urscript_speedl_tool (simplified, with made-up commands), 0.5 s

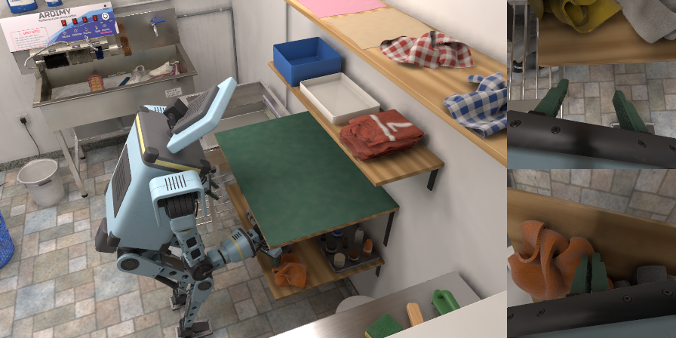R 22 1545 1189, 24 97 -8, -65 22 72, 4. L -276 1491 1626, 51 84 16, 10 13 -99, 69. Base. Camera 2092, -3 64 77, 100 5 0

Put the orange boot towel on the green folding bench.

right: speedl(in_tool([0.106, 0.012, -0.070, -0.07, -0.36, 0.15]), a=5)
right: rq_move(255)
left: speedl(in_tool([0.000, 0.000, 0.000, 0.00, 0.00, 0.00]), a=5)
left: rq_move(95)
set_base([0.000, 0.000, 0.000])
